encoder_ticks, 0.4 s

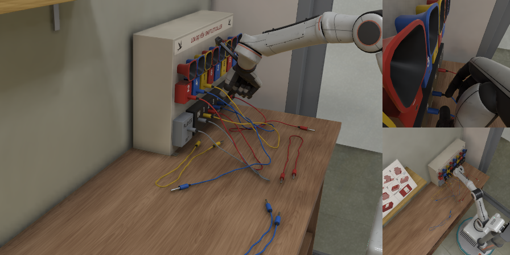R joints 19 32 80 -56 49 101, 768 -342 123, 48 -1 -88, -11 -99 -5, 9, tips 23 44 155, 25 89 157, 9 62 96, -14 58 84, -31 57 76. Torso joints 425. Base. Camera 173 1243 684, 39 -84 -37, -90 -43 4
2270,2415,2962,1405,2606,3197,9,23,44,155,25,89,157,9,62,96,-14,58,84,-31,57,76,425,0,0,2048

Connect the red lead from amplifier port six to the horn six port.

2253,2401,2953,1316,2800,3296,11,25,44,155,24,90,157,9,62,104,-14,58,91,-31,57,82,425,0,0,2048
